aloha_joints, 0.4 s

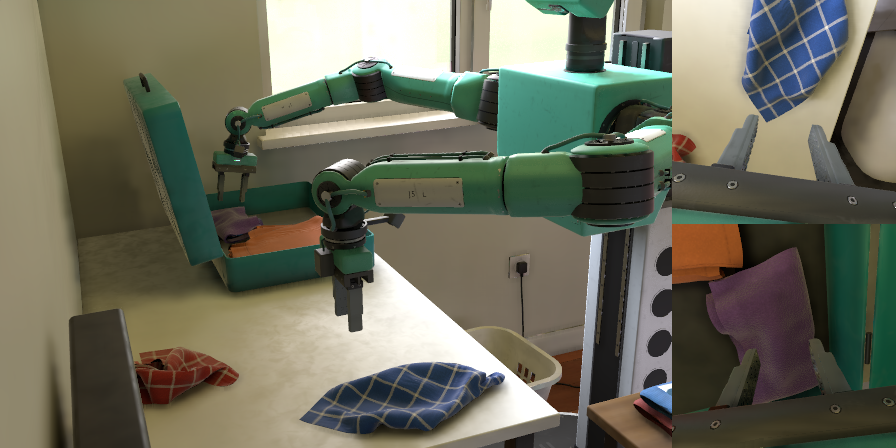R joints 102 67 -123 56 -70 64 -107, 628 -720 870, 19 1 -98, 98 2 19, 50. L joints 99 40 -102 89 97 -84 48, 649 231 942, -1 1 -100, 1 100 1, 51. Torso joints 584. Base. Camera 1011 1218 1460, -31 -89 -33, -94 35 -4
[1.728, 0.697, -1.781, 1.557, 1.692, -1.470, 0.830, 0.46, 1.781, 1.162, -2.150, 0.970, -1.217, 1.122, -1.869, 0.45, 0.584, 0.000, 0.000, 0.000]

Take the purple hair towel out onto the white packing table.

[1.729, 0.699, -1.781, 1.562, 1.692, -1.470, 0.833, 0.46, 1.589, 0.926, -2.110, 0.547, -1.076, 1.256, -2.018, 0.42, 0.584, 0.000, 0.000, 0.000]
